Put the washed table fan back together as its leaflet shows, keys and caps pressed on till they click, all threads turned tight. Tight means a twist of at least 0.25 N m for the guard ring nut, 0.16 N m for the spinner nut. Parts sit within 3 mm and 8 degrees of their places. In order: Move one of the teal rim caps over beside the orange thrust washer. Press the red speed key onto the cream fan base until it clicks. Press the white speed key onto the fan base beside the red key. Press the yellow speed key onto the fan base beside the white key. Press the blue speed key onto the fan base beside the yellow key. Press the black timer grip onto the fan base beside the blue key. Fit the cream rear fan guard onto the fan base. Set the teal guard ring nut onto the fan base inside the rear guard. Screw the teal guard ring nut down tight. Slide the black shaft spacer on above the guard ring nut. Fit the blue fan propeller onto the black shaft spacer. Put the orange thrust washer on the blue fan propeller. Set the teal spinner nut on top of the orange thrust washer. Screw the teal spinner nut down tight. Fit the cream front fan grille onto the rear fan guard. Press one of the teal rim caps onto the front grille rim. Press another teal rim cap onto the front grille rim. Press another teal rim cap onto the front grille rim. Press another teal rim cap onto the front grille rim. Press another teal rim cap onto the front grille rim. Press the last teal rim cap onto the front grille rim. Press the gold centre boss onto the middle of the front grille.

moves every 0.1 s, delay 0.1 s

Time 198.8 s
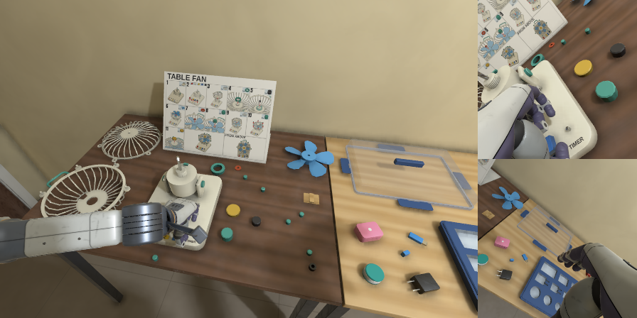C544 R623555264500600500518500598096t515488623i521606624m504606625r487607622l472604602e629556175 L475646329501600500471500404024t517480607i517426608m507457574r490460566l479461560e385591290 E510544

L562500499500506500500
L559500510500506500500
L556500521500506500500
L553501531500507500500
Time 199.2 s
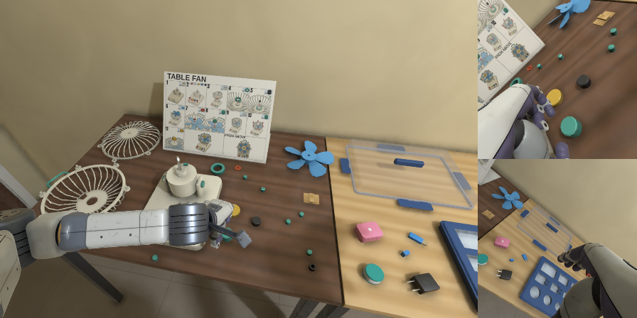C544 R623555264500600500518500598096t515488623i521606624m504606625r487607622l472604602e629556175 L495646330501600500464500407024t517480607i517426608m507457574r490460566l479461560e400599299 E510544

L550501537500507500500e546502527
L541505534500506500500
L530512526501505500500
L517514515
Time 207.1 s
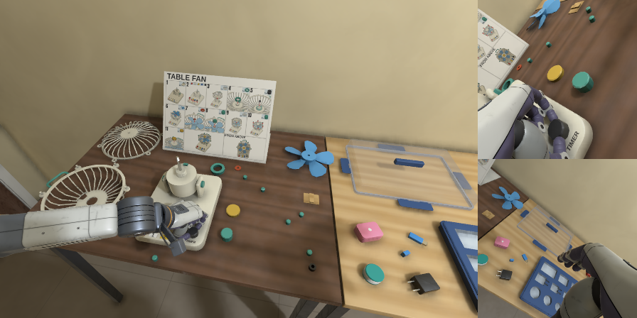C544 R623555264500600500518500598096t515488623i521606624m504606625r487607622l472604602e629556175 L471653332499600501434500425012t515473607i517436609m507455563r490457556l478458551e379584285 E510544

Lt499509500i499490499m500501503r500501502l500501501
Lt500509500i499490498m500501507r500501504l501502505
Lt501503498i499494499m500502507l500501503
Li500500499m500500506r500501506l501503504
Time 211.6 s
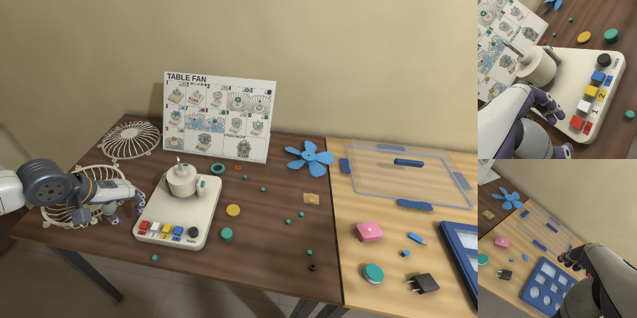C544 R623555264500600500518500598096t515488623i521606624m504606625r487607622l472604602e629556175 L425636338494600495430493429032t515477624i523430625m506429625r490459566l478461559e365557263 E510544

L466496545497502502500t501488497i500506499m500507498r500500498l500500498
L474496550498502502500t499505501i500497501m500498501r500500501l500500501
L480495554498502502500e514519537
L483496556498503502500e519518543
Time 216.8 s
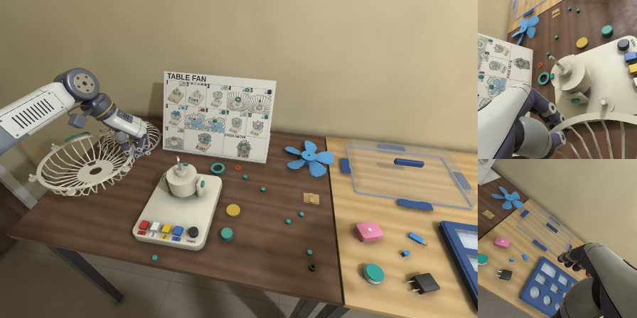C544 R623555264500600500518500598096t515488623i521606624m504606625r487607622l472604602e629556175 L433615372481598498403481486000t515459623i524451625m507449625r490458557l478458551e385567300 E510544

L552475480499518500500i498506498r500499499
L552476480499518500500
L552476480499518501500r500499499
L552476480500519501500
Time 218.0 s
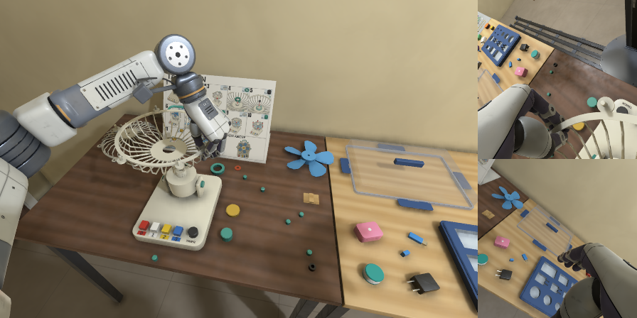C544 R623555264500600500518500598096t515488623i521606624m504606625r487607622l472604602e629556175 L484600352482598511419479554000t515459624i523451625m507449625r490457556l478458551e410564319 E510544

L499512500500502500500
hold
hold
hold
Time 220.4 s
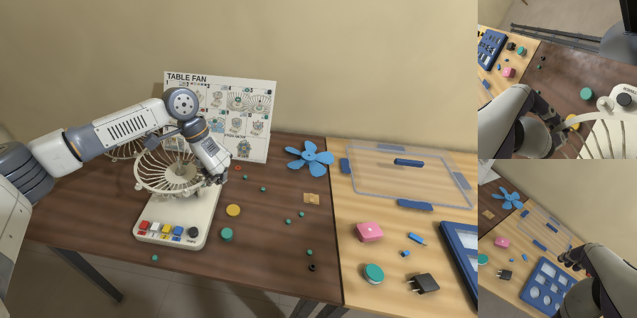C544 R623555264500600500518500598096t515488623i521606624m504606625r487607622l472604602e629556175 L484622353490598519422481559000t516460624i524452625m506449625r490457556l478458551e407575315 E510544

Li498506498
L500500500
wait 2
L500500500500500500500t501495499i499503499m500502499
Lt500501500i500501500m500501500
Lt500502500i500497501m500498500
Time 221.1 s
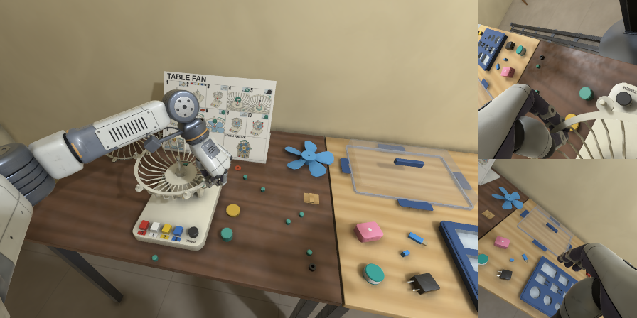C544 R623555264500600500518500598096t515488623i521606624m504606625r487607622l472604602e629556175 L484623353490598518422481559000t516460624i524452625m506449625r490457556l478458551e407576315 E510544

Lt500504500i501493502m500496500
Lt500510500i501486500m500488500r500501502l500501501
Lt500514500i500483500m500485500r500503503l500500503
Lt500509500m500489500r500502506l500501503
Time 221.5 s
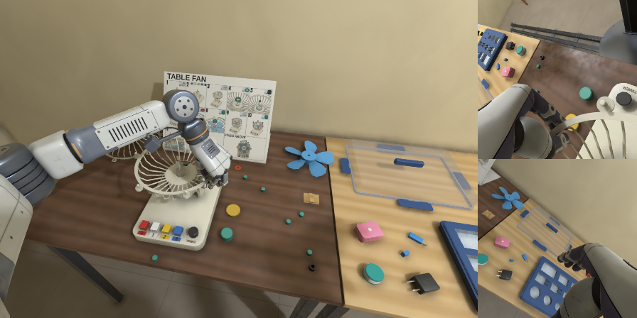C544 R623555264500600500518500598096t515488623i521606624m504606625r487607622l472604602e629556175 L484623353490598518421481559011t515467624i524443626m506441625r490458557l478459552e407576315 E510544

Li500493500r500501504l501502506
hold
Lr500500502l500500503
Lr500500502l500500502
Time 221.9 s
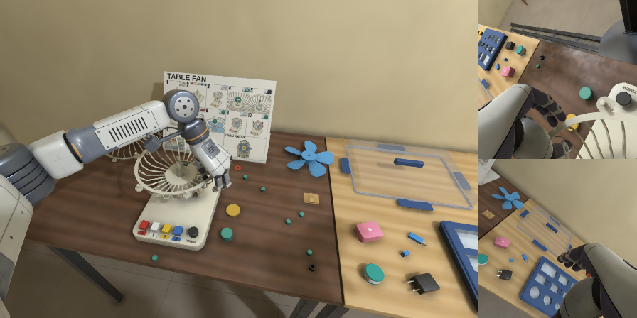C544 R623555264500600500518500598096t515488623i521606624m504606625r487607622l472604602e629556175 L484623353490598519421481559026t515474624i524433626m506433625r490460562l479461557e407576315 E510544

Lr500500502
Lr500500502
Lr500500502
Lr500500502
L500498500
L500489499e498492501
L500477498500499500500
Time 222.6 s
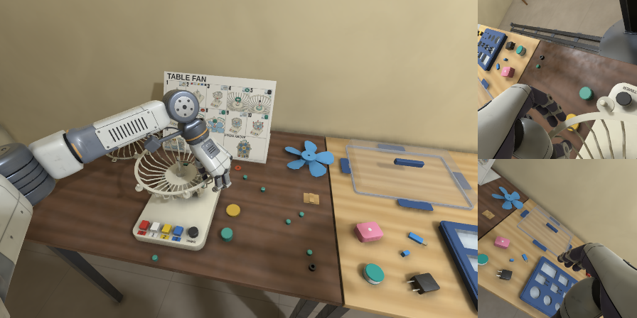C544 R623555264500600500518500598096t515488623i521606624m504606625r487607622l472604602e629556175 L484623353490598518422481559026t515474624i524433626m506433625r490460566l478461559e407575315 E510544

L499466497500495499500
L496462495499490499500
L485462490498485499500
L474466485498481499500
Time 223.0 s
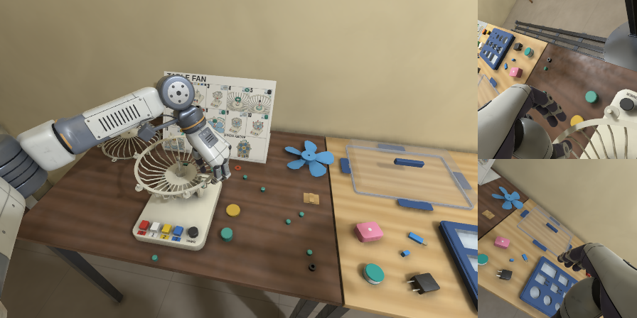C544 R623555264500600500518500598096t515488623i521606624m504606625r487607622l472604602e629556175 L484610351490598517417482552026t515474624i524433626m506433625r490460566l478461559e403570314 E510544

L464469480498474498500
L460470478498467498500
L457470476497464497500e450481454
L455470475497465497500
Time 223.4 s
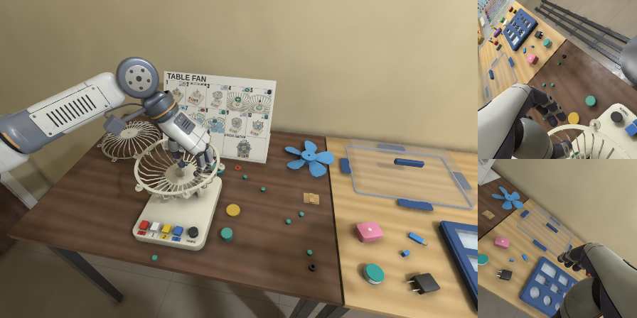C544 R623555264500600500518500598096t515488623i521606624m504606625r487607622l472604602e629556175 L470599344487599511403485521026t515474624i524433626m506433625r490460566l478461559e386564301 E510544

L454470474498467497500
L455471474498469497500
L454471474499470497500
L453470474499470497500
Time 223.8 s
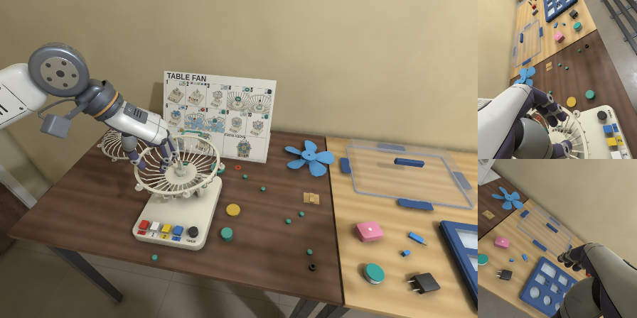C544 R623555264500600500518500598096t515488623i521606624m504606625r487607622l472604602e629556175 L453587334489599503403489479026t515474624i524433626m506433625r490460566l478461559e371557280 E510544

L454471474499470497500
L454470473499469497500
L454471474500469497500
L453470473501469497500
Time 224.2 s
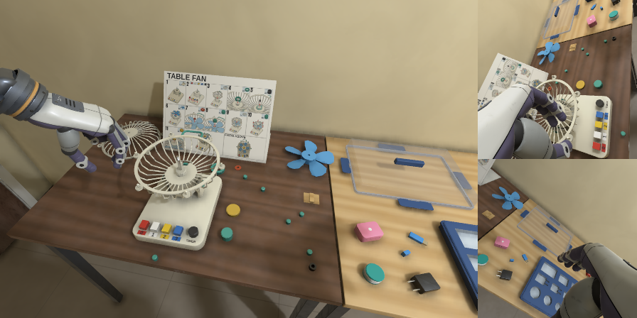C544 R623555264500600500518500598096t515488623i521606624m504606625r487607622l472604602e629556175 L436576324493600499418493443026t515474624i524433626m506433625r490460566l478461559e364553255 E510544

L453471473501470497500
L454471473501470498500
L454470474501470498500
L454471474501470498500e506502455
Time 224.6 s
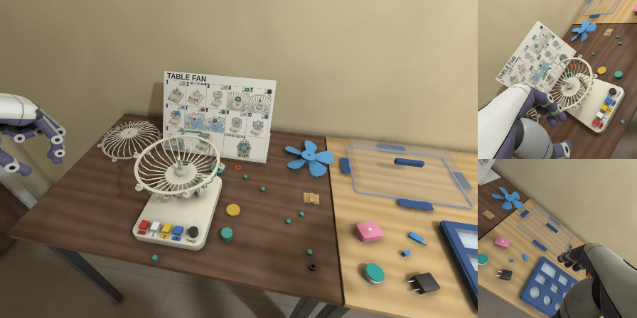C544 R623555264500600500518500598096t515488623i521606624m504606625r487607622l472604602e629556175 L421566316497600498443497418026t515474624i524433626m506433625r490460566l478461559e363551238 E510544

L458473476501472498500
L464477479501476498500
L477486487501485499500
hold
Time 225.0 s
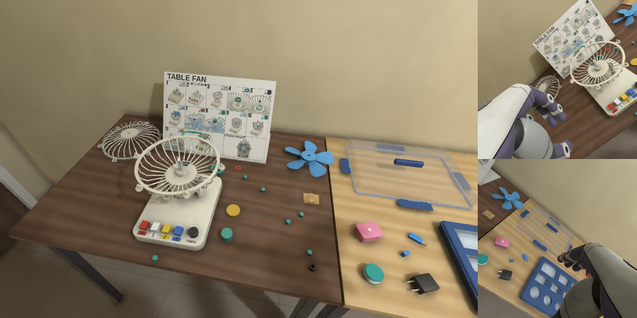C544 R623555264500600500518500598096t515488623i521606624m504606625r487607622l472604602e629556175 L403556306501600500479500402026t515474624i524433626m506433625r490460566l478461559e366552221 E510544

L498499500
L500500501
hold
B500500503
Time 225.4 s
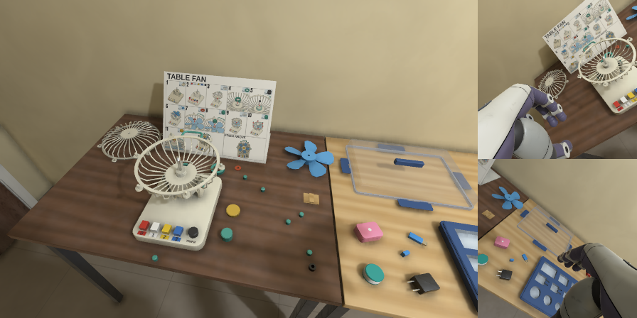C544 R623555264500600500518500598096t515488623i521606624m504606625r487607622l472604602e629556175 L402555305501600500482500402026t515474624i524433626m506433625r490460566l478461559e366552220 E510544

B500500510
B500500521
B500500533
B500500545
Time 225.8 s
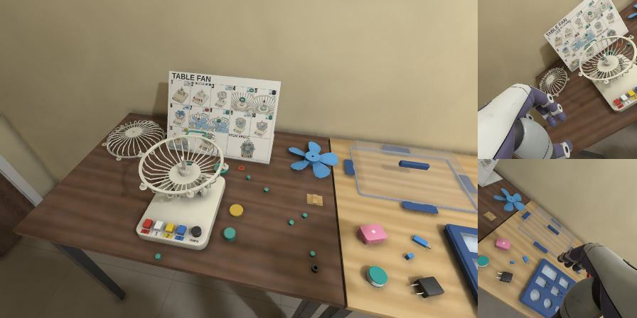C544 R623555264500600500518500598096t515488623i521606624m504606625r487607622l472604602e629556175 L402555305501600500481500402026t515474624i524433626m506433625r490460566l478461559e366552220 E510544

B500500556
B500500564
B500500570
B500500576
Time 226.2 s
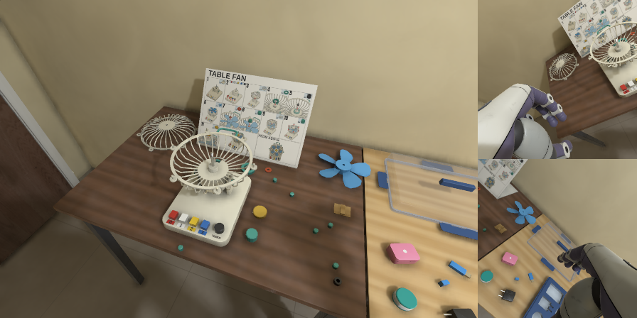C544 R623555264500600500518500598096t515488623i521606624m504606625r487607622l472604602e630556178 L402555305501600500481500402026t515474624i524433626m506433625r490460566l478461559e366552217 E510544

B500500580
B500500583
B500500584
B500500584
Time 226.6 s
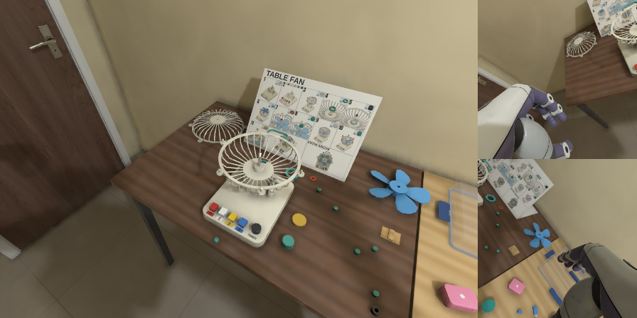C544 R623555264500600500518500598096t515488623i521606624m504606625r487607622l472604602e630556179 L402555305501600500481500402026t515474624i524433626m506433625r490460566l478461559e366552216 E510544

B500500579
B500500575
B500500570
B500500561
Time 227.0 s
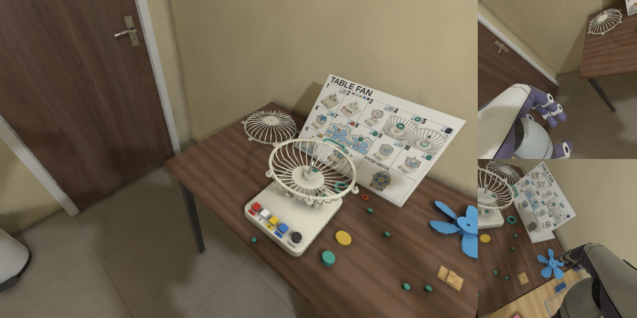C544 R623555264500600500518500598096t515488623i521606624m504606625r487607622l472604602e630556178 L402555305501600500481500402026t515474624i524433626m506433625r490460566l478461559e366552217 E510544

B500500552
B500500542
B500500531
B500500519
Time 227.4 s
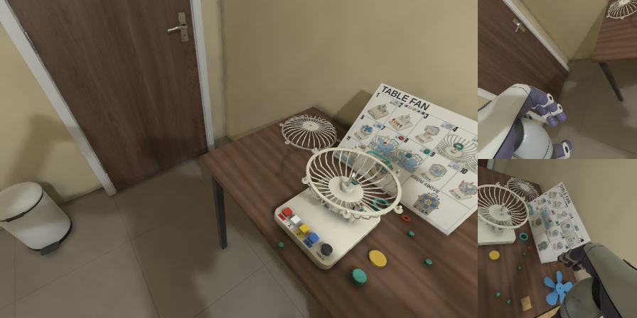C544 R623555264500600500518500598096t515488623i521606624m504606625r487607622l472604602e629556176 L402555305501600500481500402026t515474624i524433626m506433625r490460566l478461559e366552219 E510544

hold
hold
B500500500
hold
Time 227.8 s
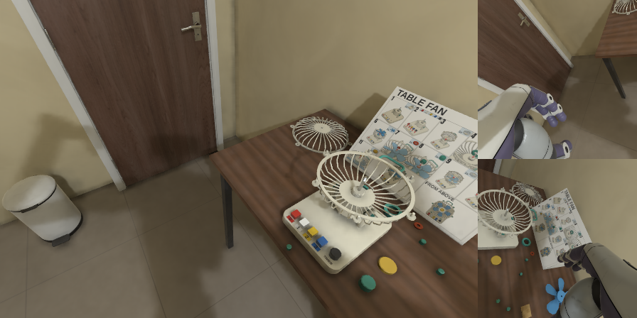C544 R623555264500600500518500598096t515488623i521606624m504606625r487607622l472604602e629556175 L402555305501600500481500402026t515474624i524433626m506433625r490460566l478461559e366552220 E510544

Ri501500500r500489501l500498501
Ri502500500m501500500r500458494l502476507
Ri502500500m502500500r502437467l506446496
Rm502500500r503449448l507439468
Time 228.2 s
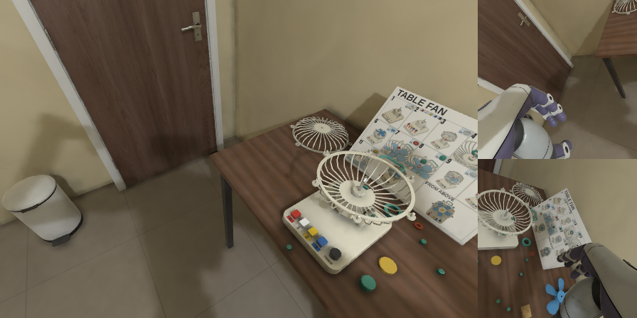C544 R623555264500600500518500598096t515488623i522605624m504606625r487577620l473589608e629556175 L402555305501600500481500402026t515474624i524433626m506433625r490460566l478461559e366552220 E510544

Rl505461455
Rl501489465
Rl500501484
Rr500501495l500501494
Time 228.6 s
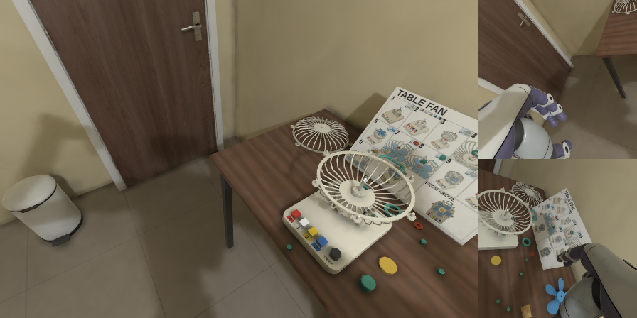C544 R623555264500600500518500598096t515488623i523606624m506606625r490539571l478538564e629556175 L402555305501600500481500402026t515474624i524433626m506433625r490460566l478461559e366552220 E510544

R500500501
R498500503500500503500
R495500508501501507500
R491501514503501511500
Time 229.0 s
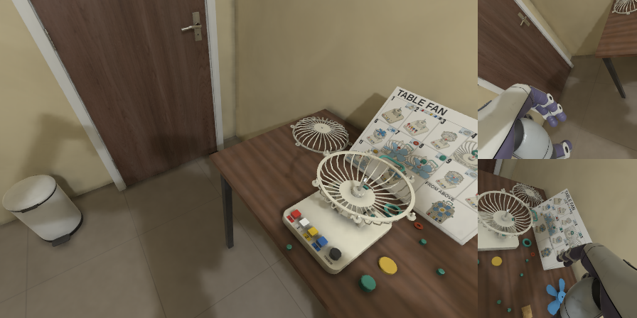C544 R623555264498600500518500598096t515488623i523606624m506606625r490540567l478539560e629556175 L402555305501600500481500402026t515474624i524433626m506433625r490460566l478461559e366552220 E510544

R488501521504502516500
R485500526504503522500
R482498531504504528500
R479496536503506533500
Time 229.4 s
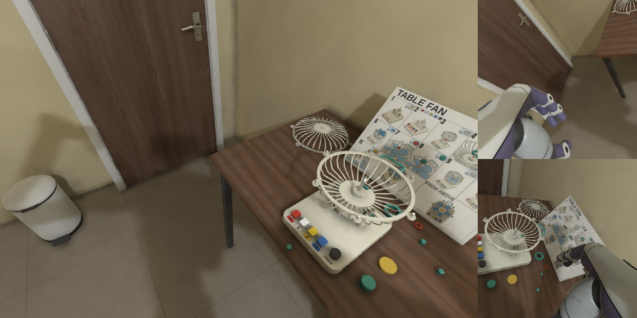C544 R616555274471595506522501598096t515488623i523606624m506606625r490540566l478539560e632555179 L402555305501600500481500402026t515474624i524433626m506433625r490460566l478461559e366552220 E510544

R478493540502508538500
R479490545500510543500
R482488549497513548500
R487486554494516553500e513501528
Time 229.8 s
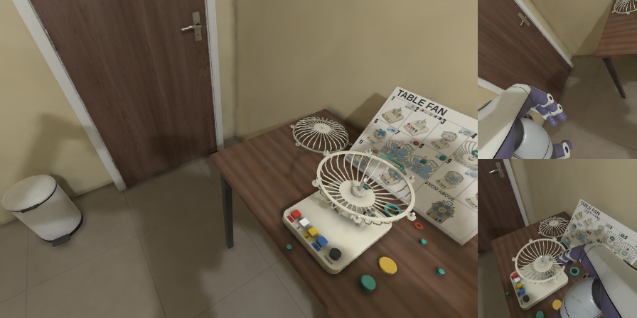C544 R606551291427567513530515594096t515488623i523606624m506606625r490540566l478539560e636554188 L402555305501600500481500402026t515474624i524433626m506433625r490460566l478461559e366552220 E510544

R494486559490519557500e512502532
R503488565486521561500e512502534
R514494571482524564500e510500535
R524500576479526567500e509501538
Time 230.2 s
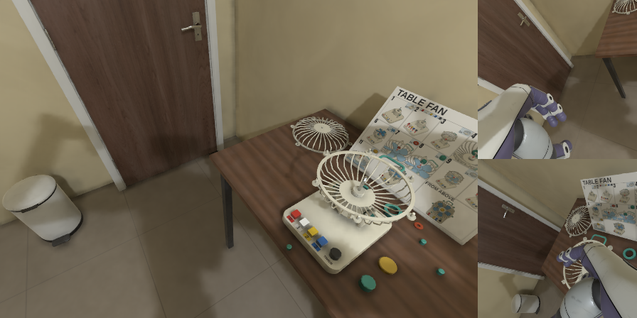C544 R606543315405502530527553581096t515488623i523606624m506606625r490540566l478539560e641554201 L402555305501600500481500402026t515474624i524433626m506433625r490460566l478461559e366552220 E510544

R531503577479527568500
R533501574483526565500
R530494565488525559500
R526487556492524553500
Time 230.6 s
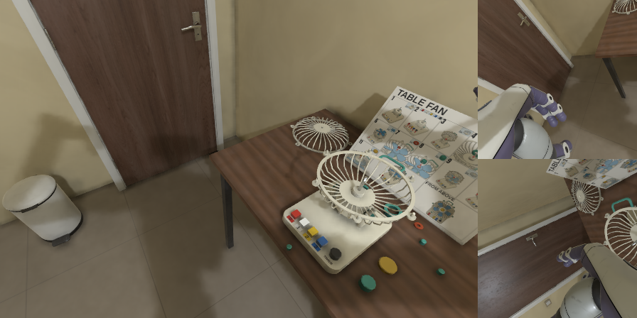C544 R617541341437450559497578563096t515488623i523606624m506606625r490540566l478539560e643555212 L402555305501600500481500402026t515474624i524433626m506433625r490460566l478461559e366552220 E510544

R521485547494523548500e501500532 Le501500500
R517491541493522544500
R513504536489521542500
R508520532483519541500e497502531
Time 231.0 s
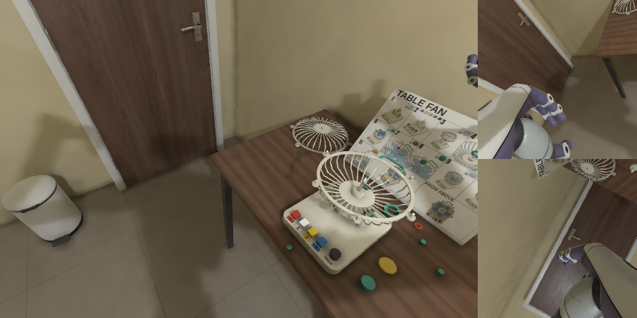C544 R628538361502436577464571560096t515488623i523606624m506606625r490540566l478539560e643557228 L402555305501600500481500402026t515474624i524433626m506433625r490460566l478461559e366553220 E510544

R501534527479518540500
R493547521474516539500
R490553514472515538500
R492556507470515539500e494501527
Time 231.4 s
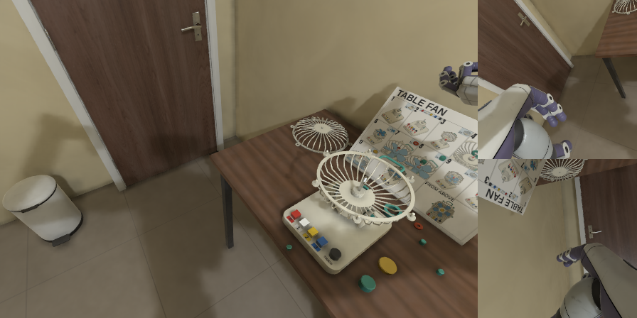C544 R629555370545474586441563550096t515488623i523606624m506606625r490540566l478539560e642557239 L402555305501600500481500402026t515474624i524433626m506433625r490460566l478461559e366553220 E510544

R497554500470517541500
R504550494471520544500
R509543489473523546500
R510534486476526546500e497495513
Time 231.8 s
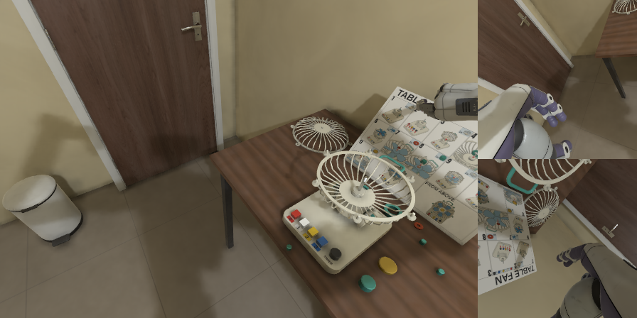C544 R630574369561527574424546546096t515488623i523606624m506606625r490540566l478539560e640557245 L402555305501600500481500402026t515474624i524433626m506433625r490460566l478461559e366552221 E510544

R507526484478527544500e497494511
R503519484480526542500e497492510 Le500500499
R498512485481524538500e497494509 Le500501500
R495507486483522535500e497495508
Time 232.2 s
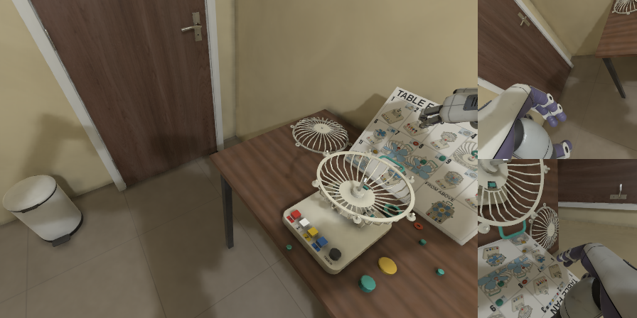C544 R632587362550577540425517563096t515488623i523606624m506606625r490540566l478539560e639556249 L402555305501600500481500402026t515474624i524433626m506433625r490460566l478461559e366553220 E510544

R493502487484519531500e497496508 Le500501500
R492499489486516528500e497496507
R491497491487513524500e497496506 Le500500499
R492494493490511520500
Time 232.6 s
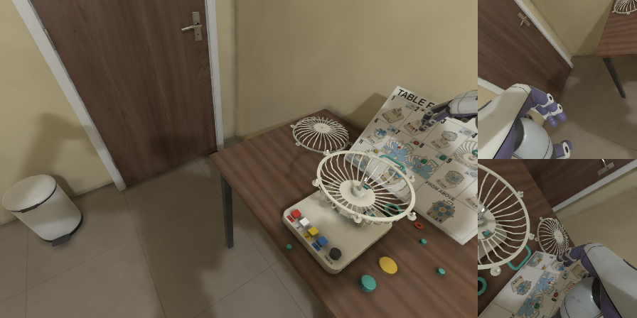C544 R627587356518598511440502580096t515488623i523606624m506606625r490540566l478539560e638553253 L402554305501600500481500402026t515474624i524433626m506433625r490460566l478461559e366552221 E510544

R493494494492509515500
R495496495493507512500
R496497497495504508500
R498498499497502505500
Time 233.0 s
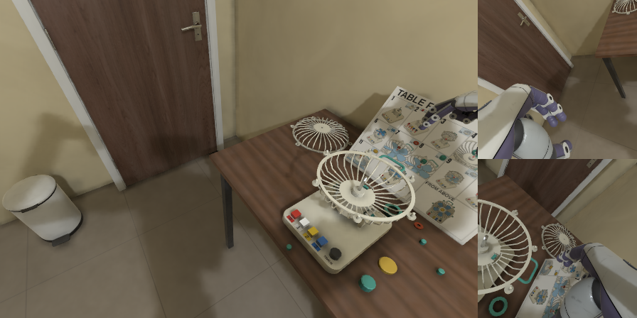C544 R625586353502600501447500585096t515488623i523606624m506606625r490540566l478539560e637553254 L402555305501600500481500402026t515474624i524433626m506433625r490460566l478461559e366552220 E510544

R499499499
hold
hold
hold
R512500502t500503501i500496501m500496500
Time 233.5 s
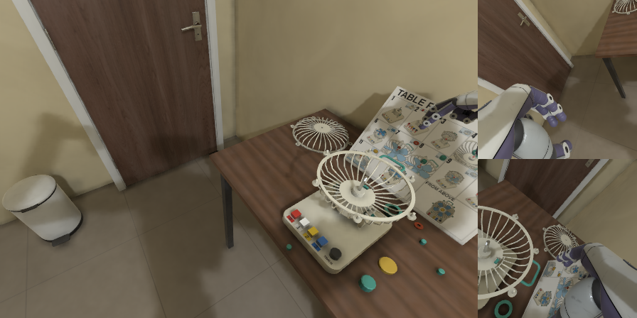C544 R624585353500600500448500585096t515488623i523606624m506606625r490540566l478539560e637553254 L402555305501600500481500402026t515474624i524433626m506433625r490460566l478461559e366552220 E510544

R526501503t500512501i500485501m500488500
R540507504m500488500
R544517504t500512500i501489500m500488500
R537533504t500509500m500494500e497509507
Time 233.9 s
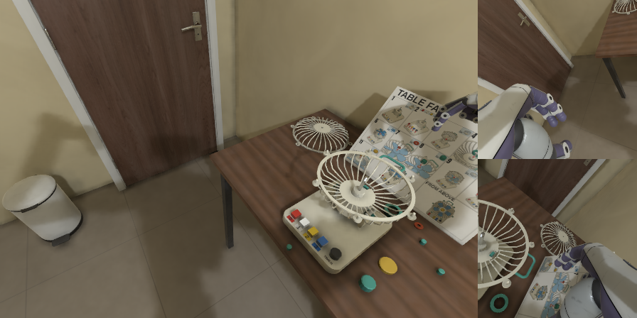C544 R632586354500600500448500585082t515498625i523592626m506596625r490540566l478539560e637553256 L402555305501600500481500402026t515474624i524433626m506433625r490460566l478461559e366552220 E510544

R526546503i500496500m500495500e497514504
R515555501t500502500i499500500m500499500e499516501
R508557501t500507500i500497500m500496500r500500499l500500499
R503557501501500499500t500501500i500499500
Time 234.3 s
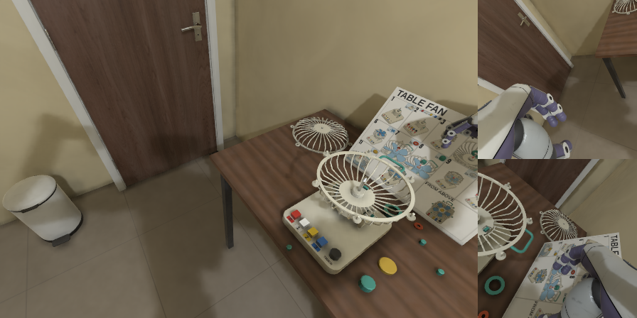C544 R644604355499600500448500585068t515506624i523588626m506589625r490540566l478539560e635560259 L402555305501600500481500402026t515474624i524433626m506433625r490460566l478461559e366552220 E510544

R500558500t500507500i500496500m500496500
R498558500t500498500i500500499m500499500
R496558499i500501500
R491556499i500501500r500500501
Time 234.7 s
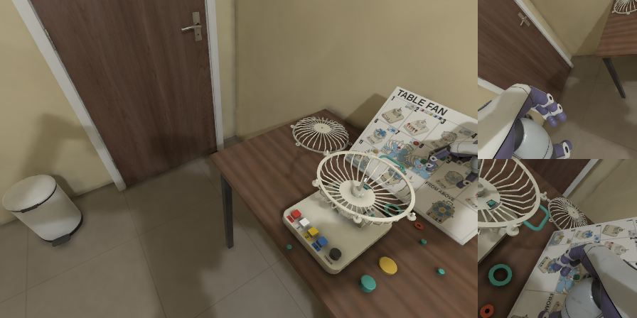C544 R644626355500600500448500585061t515510625i524585625m506586625r490540566l478539559e634569259 L402555305501600500481500402026t515474624i524433626m506433625r490460566l478461559e366552220 E510544

R484553498e496519500
R471543497
R462531496
R458517496
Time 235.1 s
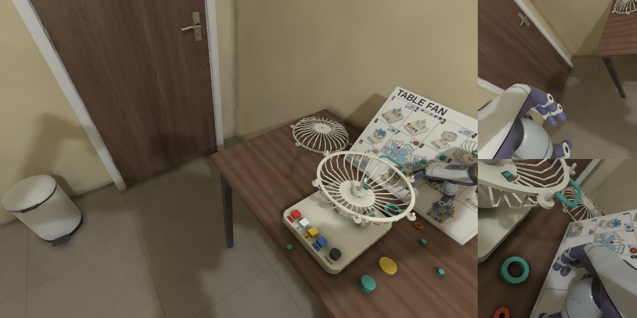C544 R638643354500600500448500585064t515508624i524586625m506586625r490540566l478539559e633574259 L402555305501600500481500402026t515474624i524433626m506433625r490460566l478461559e366552220 E510544

R463508496
R477503498
R490501499
hold
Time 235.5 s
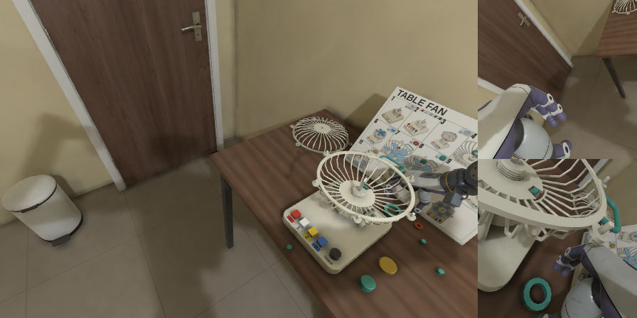C544 R624647353500600501448500585064t515508624i524586625m506586625r490540566l478539559e634575256 L402555305501600500481500402026t515474624i524433626m506433625r490460566l478461559e366552220 E510544

hold
hold
R500511498500501500500
R500522497499501500500
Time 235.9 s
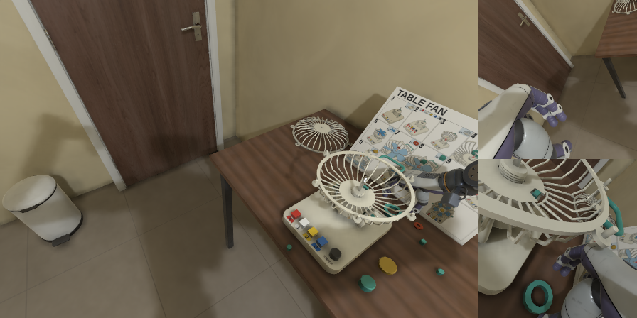C544 R624648353500600501448500586064t515508624i524586625m506586625r490540566l478539559e634576256 L402555305501600500481500402026t515474624i524433626m506433625r490460566l478461559e366552220 E510544

R499528497
R500524500
R500515500
hold
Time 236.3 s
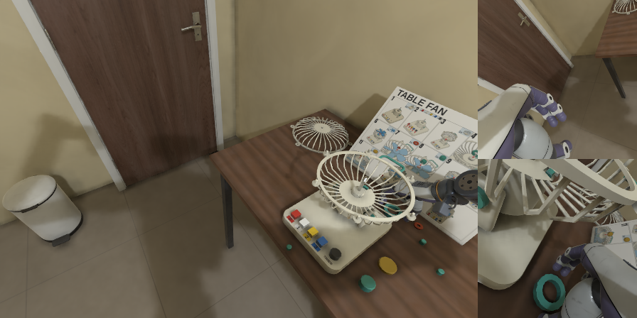C544 R624657352500600499449501586064t515508624i524586625m506586625r490540566l478539559e632580257 L402555305501600500481500402026t515474624i524433626m506433625r490460566l478461559e366552220 E510544

hold
Rt500505500i500495500m500495500
hold
Rt500505500i500495500m500495500
Rt500504500i500495500m500495500
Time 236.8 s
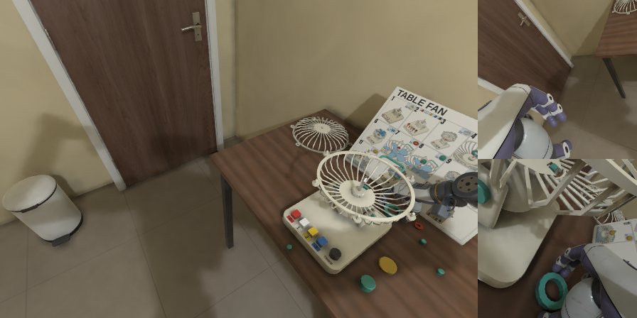C544 R624657352500600500449500586057t515511625i523582625m506582625r490540566l478539559e632580257 L402555305501600500481500402026t515474624i524433626m506433625r490460566l478461559e366552220 E510544

Rt500504500i500495500m500495500
Rt500504500i500495500m500495500
Rt500504500i500495500m500495500
Rt500503500i500499500m500499500
